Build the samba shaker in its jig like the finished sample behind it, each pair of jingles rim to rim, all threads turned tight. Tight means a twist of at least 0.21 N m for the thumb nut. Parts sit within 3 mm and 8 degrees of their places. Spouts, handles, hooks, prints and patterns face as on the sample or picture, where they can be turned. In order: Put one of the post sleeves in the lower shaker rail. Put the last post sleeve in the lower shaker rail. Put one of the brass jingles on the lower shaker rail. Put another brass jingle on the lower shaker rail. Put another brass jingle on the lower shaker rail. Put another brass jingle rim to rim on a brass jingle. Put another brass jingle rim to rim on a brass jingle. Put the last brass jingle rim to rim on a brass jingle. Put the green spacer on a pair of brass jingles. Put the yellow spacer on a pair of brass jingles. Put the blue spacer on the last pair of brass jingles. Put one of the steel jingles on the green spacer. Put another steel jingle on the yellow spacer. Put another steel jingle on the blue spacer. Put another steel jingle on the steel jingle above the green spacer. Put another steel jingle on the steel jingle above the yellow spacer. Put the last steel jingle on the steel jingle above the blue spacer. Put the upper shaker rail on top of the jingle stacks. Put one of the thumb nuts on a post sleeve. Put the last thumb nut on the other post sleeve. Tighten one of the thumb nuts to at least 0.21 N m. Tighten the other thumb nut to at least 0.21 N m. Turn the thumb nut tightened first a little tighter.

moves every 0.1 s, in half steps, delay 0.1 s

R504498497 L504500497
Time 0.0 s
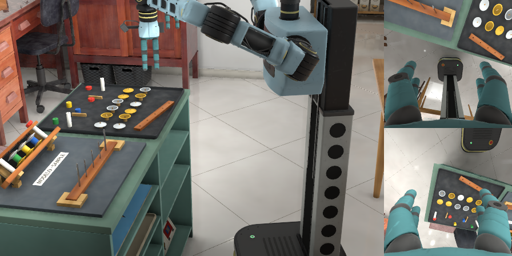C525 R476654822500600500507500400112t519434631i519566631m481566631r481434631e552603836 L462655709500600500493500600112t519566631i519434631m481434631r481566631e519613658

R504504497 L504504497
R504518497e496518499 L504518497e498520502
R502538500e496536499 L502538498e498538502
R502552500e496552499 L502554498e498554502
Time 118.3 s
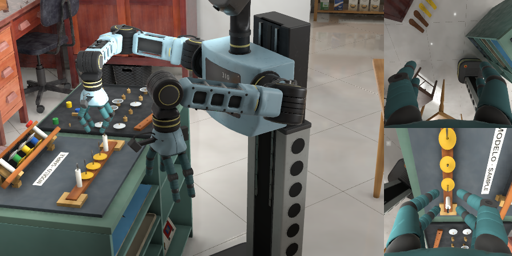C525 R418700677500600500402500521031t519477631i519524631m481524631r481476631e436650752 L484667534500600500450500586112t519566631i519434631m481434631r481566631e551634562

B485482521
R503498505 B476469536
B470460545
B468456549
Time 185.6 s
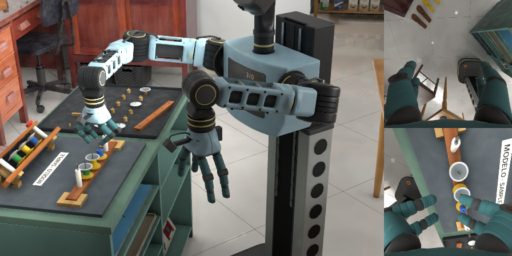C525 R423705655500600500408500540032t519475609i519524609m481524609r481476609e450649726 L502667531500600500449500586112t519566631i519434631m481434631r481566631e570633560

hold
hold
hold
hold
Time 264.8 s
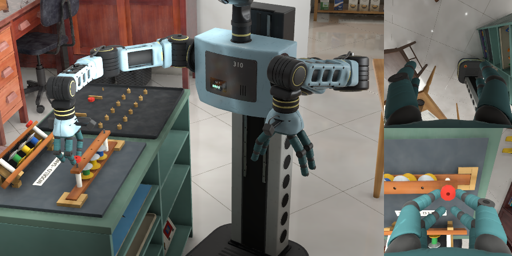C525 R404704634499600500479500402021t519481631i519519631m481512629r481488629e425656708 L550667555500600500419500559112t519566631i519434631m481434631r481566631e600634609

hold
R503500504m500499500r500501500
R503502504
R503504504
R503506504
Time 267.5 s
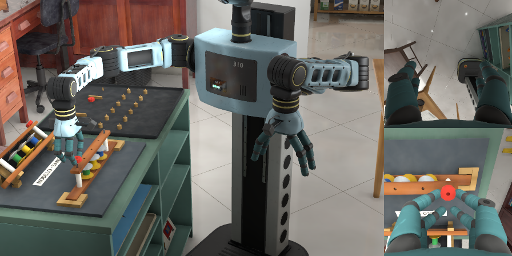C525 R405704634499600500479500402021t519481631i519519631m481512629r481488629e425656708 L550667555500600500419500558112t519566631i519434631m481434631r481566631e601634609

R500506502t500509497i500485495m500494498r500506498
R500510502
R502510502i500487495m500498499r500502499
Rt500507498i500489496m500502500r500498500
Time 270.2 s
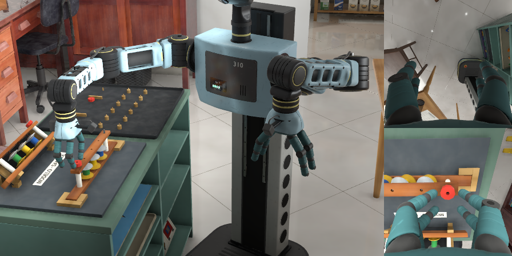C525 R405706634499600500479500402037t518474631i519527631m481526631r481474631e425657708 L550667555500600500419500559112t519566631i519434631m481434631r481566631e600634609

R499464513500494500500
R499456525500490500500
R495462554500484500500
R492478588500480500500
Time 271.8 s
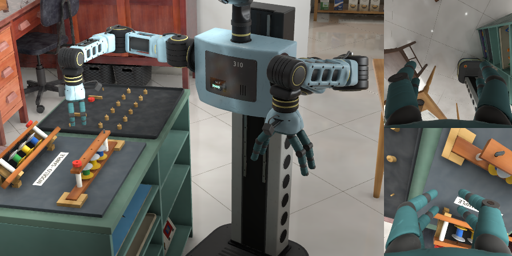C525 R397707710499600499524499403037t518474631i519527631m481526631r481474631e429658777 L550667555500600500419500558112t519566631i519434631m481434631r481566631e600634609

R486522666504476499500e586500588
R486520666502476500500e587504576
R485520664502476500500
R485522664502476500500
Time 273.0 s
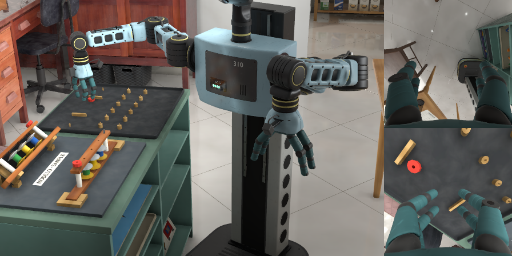C525 R388718791500600499561499421037t518474631i519527631m481526631r481474631e463658804 L550667555500600500419500559112t519566631i519434631m481434631r481566631e600634609

R492530600502476502500
R495536573502478502500
R497536544502482502500
R498530521502488502500
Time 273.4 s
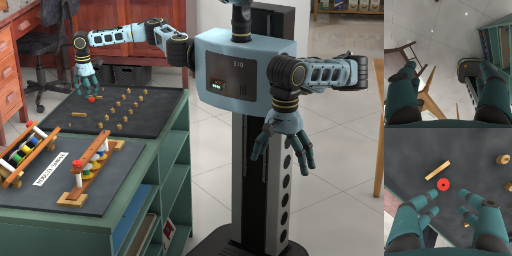C525 R387723808500600499571499430037t518474631i519527631m481526631r481474631e463659804 L550667555500600500419500558112t519566631i519434631m481434631r481566631e600634609

R500518508
hold
hold
hold
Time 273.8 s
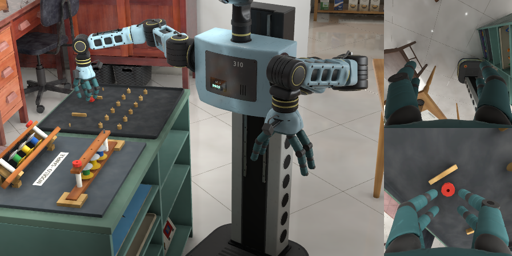C525 R386727809500600500574500433037t518474631i519527631m481526631r481474631e462660804 L550667555500600500419500559112t519566631i519434631m481434631r481566631e600634609

hold
hold
R504498499
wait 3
R502506500
R500514500
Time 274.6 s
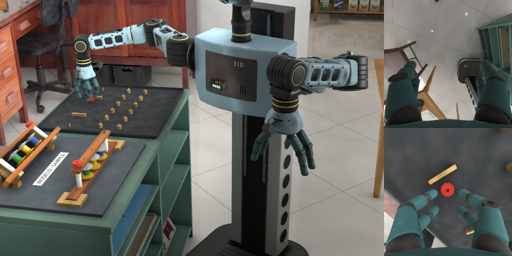C525 R387727809500600500574500433037t518474631i519527631m481526631r481474631e462660804 L550667555500600500419500559112t519566631i519434631m481434631r481566631e600634609

R500518500
R500518502t500505500i500495500m500496500r500504500
R502514502
R502510502t500505500i500495500m500496500r500504500
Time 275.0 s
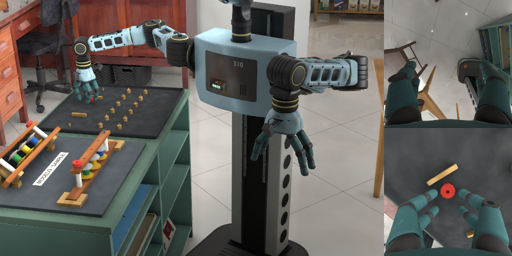C525 R386730809500600500574500433033t518476631i519525631m481525631r481475631e461661803 L550667555500600500419500559112t519566631i519434631m481434631r481566631e600634609

Rt500505500i500495500m500496500r500504500
Rt500505500i500495500m500496500r500504500
Rm500496500r500504500
Rt500501499i500498499m500500501r500501500
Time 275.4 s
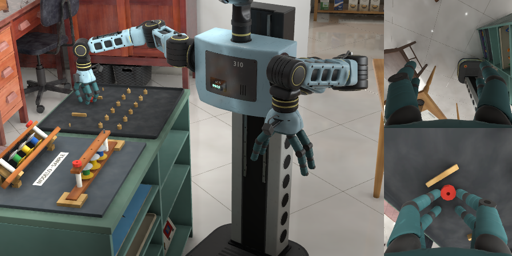C525 R386731809500600500574500433024t518480631i519521631m481521631r481479631e461661803 L550667555500600500419500559112t519566631i519434631m481434631r481566631e600634609

Rt500505498i500492497m500495498r500505498
Rt500509497i500486495m500489496r500511496
Rt500511496i500482494m500485494r500514495
Ri500483494
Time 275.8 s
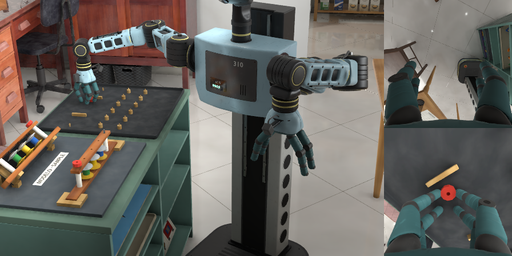C525 R386731809500600500574500433022t518481631i519520631m481516630r481484629e461661803 L550667555500600500419500559112t519566631i519434631m481434631r481566631e600634609

R502496500t500511496i500482493r500508497
R502490500i500482494m500497499r500504499
R502478502
R502462502e507496503
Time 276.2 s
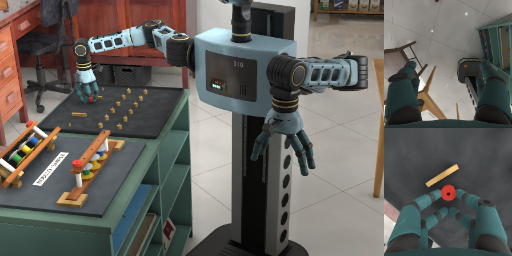C525 R386730809500600500574500433021t518482630i519519631m481507626r481493626e462661803 L550667555500600500419500559112t519566631i519434631m481434631r481566631e600634609

R502446502
R502432500t500510497i500484494m500499500r500501500
R502418500r500500499
R502406500t500509497i500485495m500500501r500499500
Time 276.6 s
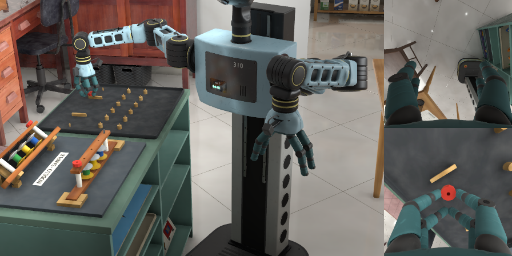C525 R386723809500600500574500433021t518482630i519519631m481507626r481493627e463659804 L550667555500600500419500558112t519566631i519434631m481434631r481566631e600634609

R502404502i500486495
R502412502m500501500
R502430502t500508498
R502450502m500501500r500499501
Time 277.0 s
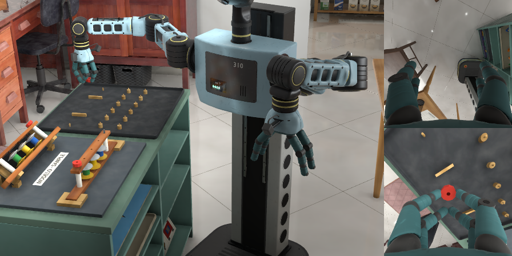C525 R386707809499600500574500433021t518482631i519519631m481508627r481492627e463655804 L550667555500600500419500559112t519566631i519434631m481434631r481566631e600634609

R502468502
hold
Ri500487496
R502498500t500508498i500488496m500501501r500499500
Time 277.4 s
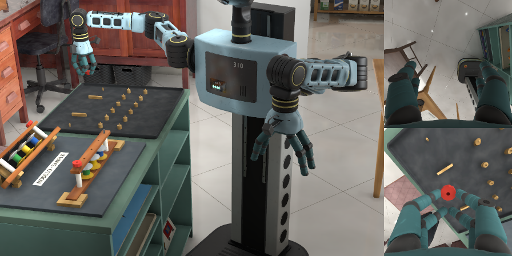C525 R386700809500600500574500433021t518482631i519519631m481508627r481491628e462653803 L550667555500600500419500559112t519566631i519434631m481434631r481566631e600634609

Rt500507498i500489496m500502501
Rr500498501
Rt500506498i500490497m500503501r500497501
B501501494
Ri500491497 B504504482
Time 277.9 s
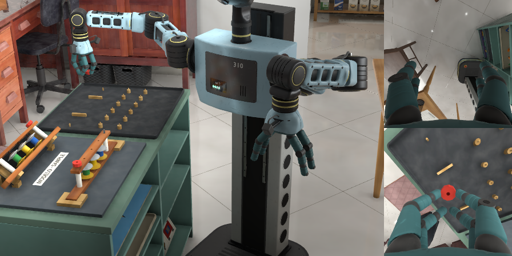C525 R386700809500600500574500433021t518482631i519519631m481510628r481490628e462653803 L550667555500600500419500559112t519566631i519434631m481434631r481566631e600634609

Ri500490497 B507507469
Rt500508497i500488496m500498499r500502499 B510509457
Ri500487496m500497499r500503499 B512511447
B514513437
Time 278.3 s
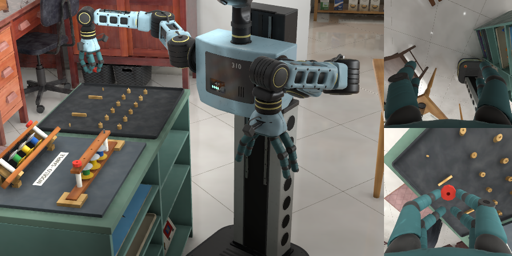C525 R397700820500600500567500426021t518482631i519520631m481511628r481489628e474653808 L534667551500600500425500566112t519566631i519434631m481434631r481566631e586634597

Rt500509497i500485495m500497499r500503499 B516515430
B517516424
Ri500486495 B518516422
Rt500508498 B518516421
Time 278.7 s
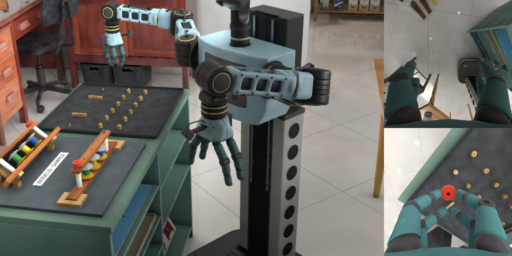C525 R422700839500600500550500413021t518482631i519520631m481508627r481492627e495653811 L500667548500600500441500580112t519566631i519434631m481434631r481566631e560634582

B518516423
Rt500507498i500487496m500501500r500499500 B517515426
Ri500488496m500502501r500498501 B516514432
Rt500507498i500489497r500497501 B514512440
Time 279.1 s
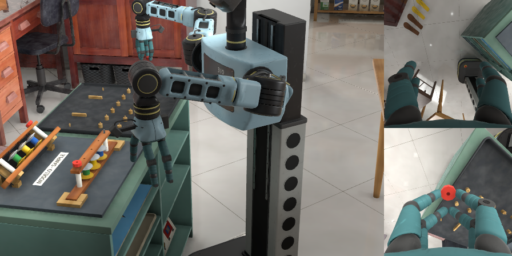C525 R452700853500600500530500404021t518482631i519519631m481508627r481492627e517653810 L464667552500600500460500592112t519566631i519434631m481434631r481566631e530634572

Rt500506498m500503501 B511511450
Ri500490497 B508508461
B506506473
Ri500489496 B503503486
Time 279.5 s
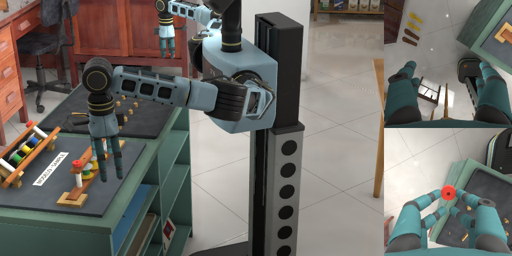C525 R470700858500600500517500401022t518482631i519520631m481510628r481490628e527653808 L444667558500600500472500596112t519566631i519434631m481434631r481566631e516634570

Rt500507498i500488496m500499500r500501500
Ri500487495m500498499r500502499
Rt500508497i500486495m500497499
hold
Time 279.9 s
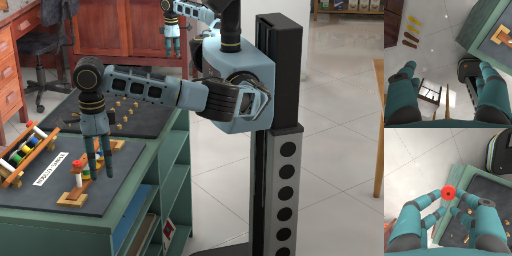C525 R474700859500600500515500401021t518482631i519519631m481511628r481490628e530653807 L440667559500600500474500597112t519566631i519434631m481434631r481566631e512634569

Ri500487496m500499500
hold
Rt500509497i500486495m500499499r500501499
Ri500485495m500498499r500502500
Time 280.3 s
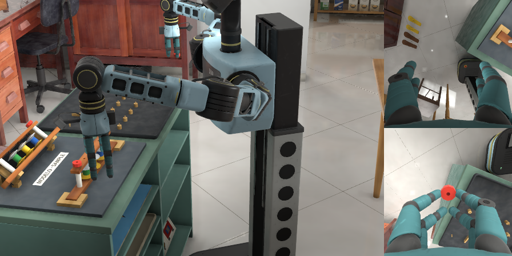C525 R474700859500600500515500401021t518482631i519519631m481509628r481491627e530653807 L440667559500600500474500597112t519566631i519434631m481434631r481566631e512634569

hold
hold
R500498492500502500500r500501500 L499502506500490500500t500493500i500507500m500507500r500493500
R497498484500504500500 L495506515500482500500t500488500i500512500m500512500r500488500
R494498471500506500500 L488514533500474500500t500488500i500512500m500512500r500488500
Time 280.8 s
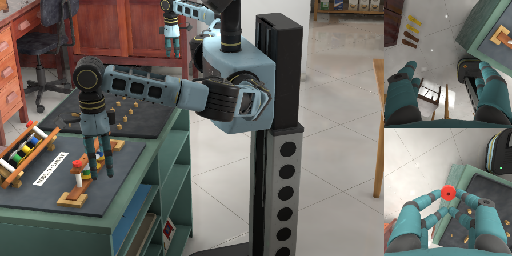C525 R474700859500600500514500401021t518482631i519519631m481508627r481492627e530653807 L440667560500600500472500596110t519563631i519437631m481437631r481563631e512634569

R489498457500508500500t500508498i499486495m500501500r500499500 L483520548500472500500t500489500i500511500m500511500r500489500
R484498442500508500500i499487495 L475528568500472500500t500489500i500511500m500511500r500489500
R477498427500508500500i499487496m500501501 L468534584500472500500t500489500i500511500m500511500r500489500
R471498410498508500500i499487496m500501501r500499501 L458542605500472502500t500489500i500511500m500511500r500489500
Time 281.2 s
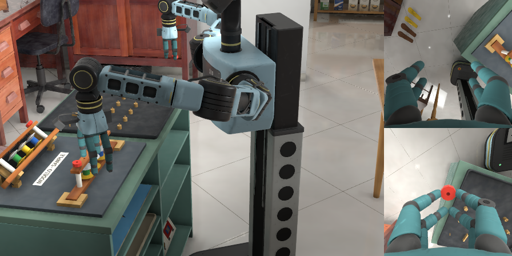C525 R472700851500600501510501401021t518482631i519519631m481508627r481492627e532653806 L436671569501600500457501590082t519548631i519450631m481450631r481550631e511634570

R466498395498508500500t500507498i499488496m500501501r500498501 L453548620500472502500t500489500i500511500m500511500r500489500
R461496379498508500500i499488496m500502501 L450554631502472502500t500489500i500511500m500511500r500489500e446494536
R455496364498508500500i499489496r500498500 L447556638502472502500t500489500i500511500m500511500r500489500
R451496353498506500500t501506498m500502500 L445556640502472502500t500488500i500512500m500512500r500488500
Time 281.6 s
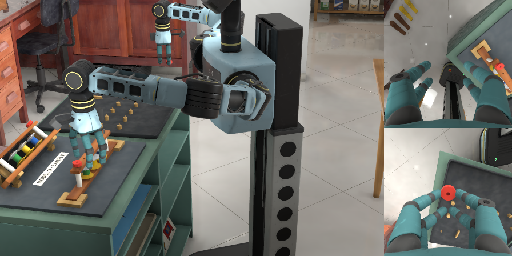C525 R465700834500600501505501400021t518482631i519519631m481509628r481490628e536653804 L428679589501600499442501582056t519535631i519463631m481463631r481537631e503634574

R450496347498506500500i499490497r500498501e481502508 L443556640500472502500t500488500i500512500m500512500r500488500
R449496343498506500500i499490497m500501500r500499500e468504515 L445556638502472502500t500494500i500512500m500512500r500488500
R449496341496508501500t500508498i499487496m500499500r500501500e453506520 L446556634502472502500t500495500i500506500m500506500r500494500
R449496341496508501500t500509497i499486495m500497499r500504498e435502524 L452552622502472502500i500502499m500502499r500498499
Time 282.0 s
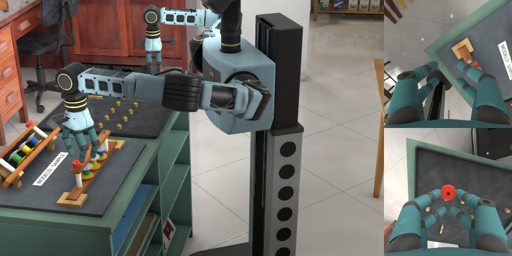C525 R456699808500600501501501400021t519482631i519519631m481511628r481489628e534653805 L418689612501600500430501571032t519523631i519476632m481476632r481524632e491635584

R450496339496508501500i499485495m500496499e413500524 L461552606500472502500t500494498i500506498m500506498r500494498
R450496339498506500500i499486495m500497499r500503499e393506524 L470550580500472502500t500499500i500502500m500502500r500498500
R448496339498506500500m500500499r500500501 L479550555500474502500
R448496339498508500500t500507498i499487496m500501500r500499501 L488544531502480502500
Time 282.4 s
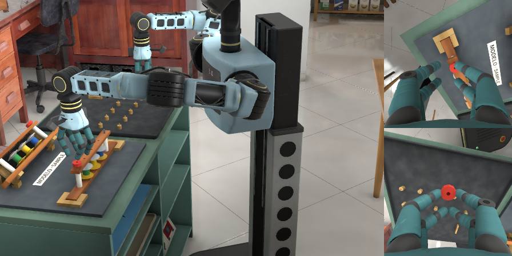C525 R448699782500600501497501400021t519482631i519519631m481508627r481492627e521653809 L411698630501600500419501558024t519520631i519479631m481479631r481521631e481637596

R448496339498508500500i499488496m500502501r500498501 L495534515500486502500t500501500
R448496339498508500500m500502501 L501520504
R448496339496506503500t500506498i500489496m500502501r500498500
R448496339496506501500
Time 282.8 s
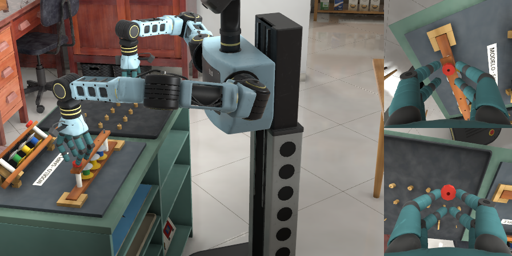C525 R437699752500600501492501400021t519482631i519519631m481510628r481490628e487657808 L410704633500600500414500552026t519521631i519479631m481479631r481521631e478640599

R448496337496508501500 L502498498502500500500
R448496337498508500500t500507498i500488496e341526394
R448496337498508502500t500509497i500486495m500498499r500502499e359516380
R449496341498506502500t500510497i500485495m500496499r500504499
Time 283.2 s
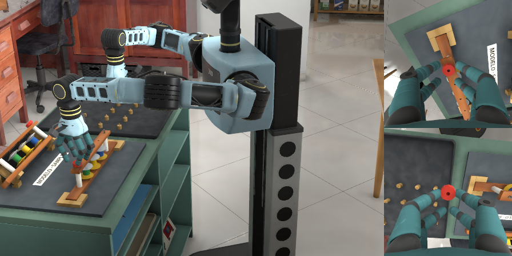C525 R429698729501600501488501401021t519481631i519519631m481510628r481489628e466661797 L409704633500600500414500552026t519521631i519479631m481479631r481521631e478640599

R452496347498506502500
R456498358498508502500
R462502375498508502500t500509497i500486495m500500499r500500501
R469514400498508502500t500507498i500487496m500502501r500498501
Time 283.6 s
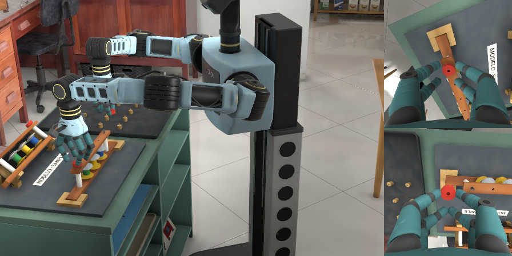C525 R421698704501600501484501401021t519482631i519519631m481507627r481492627e447663775 L409704632500600500414500552026t519521631i519479631m481479631r481521631e478640599

R477524427498506502500i500489497m500503501r500497501
R487530456498506502500t500506499i500490497m500504502r500497501
R493528477r500497501
R498518492i500490497
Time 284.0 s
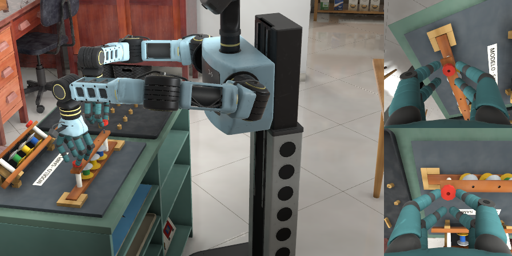C525 R417702692500600501480501402022t519482631i519520631m481510628r481490628e442664762 L409704632500600500414500552026t519521631i519479631m481479631r481521631e478640599

Rt500505498i500491497m500502500r500497500
Ri500493498m500503501r500497501
Rt500503499i500494498m500504501r500496501
Rt500505498i500492497m500502500r500499500
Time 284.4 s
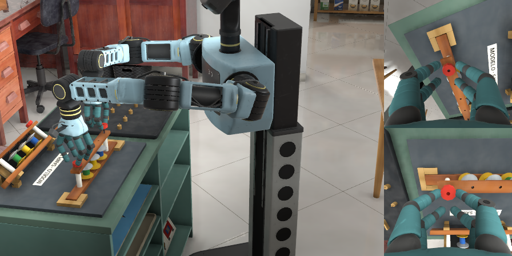C525 R417704691500600500479500402022t519482631i519520631m481513629r481487629e442665762 L409704632500600500414500552026t519521631i519479631m481479631r481521631e478640599

Rt500508497i501487495m500496498r500504498
R504500501t500510497i501484495m500492497r500508497
R504504501t500511497i501483494m500491497r500509497
R505506503t500511496i501482493m500493497
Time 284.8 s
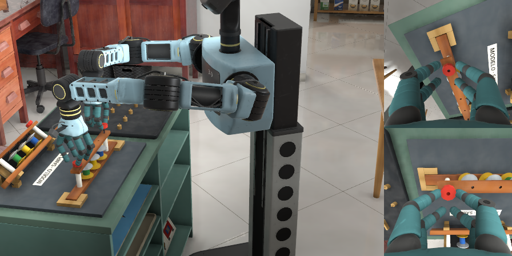C525 R417704691500600500479500402021t519482631i519519631m481510628r481490628e442665762 L409704632500600500414500552026t519521631i519479631m481479631r481521631e478640599

R502508502i501483494m500497499r500503499
R502508502t499508497i501486495m500501500r500499500
R502510500t499507498i501488496m500503501r500497501
R502508500t500506498i501488496m500503501r500497501
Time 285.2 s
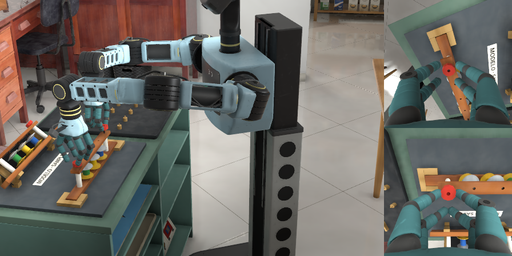C525 R417706692500600500479500402021t519482631i519519631m481507627r481493627e442666763 L409704632500600500414500552026t519521631i519479631m481479631r481521631e478640599

Ri501488496
Rt500507498i501488496
Rt500508498i501487496m500499500r500501500
Rt500509497i501486495m500498499r500502499
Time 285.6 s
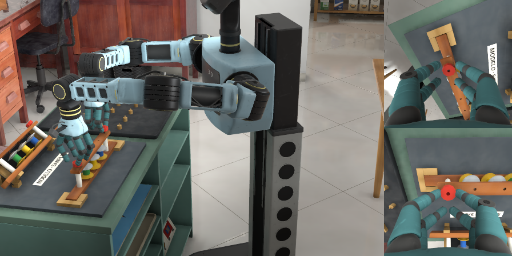C525 R417707692500600500479500402021t518482631i519519631m481510628r481490628e442666763 L409704632500600500414500552026t519521631i519479631m481479631r481521631e478640599

Ri501486495
Ri501487496m500499500r500501500
Rt500508498i501487496m500501501r500499501
Rt500506498i501490497m500501500
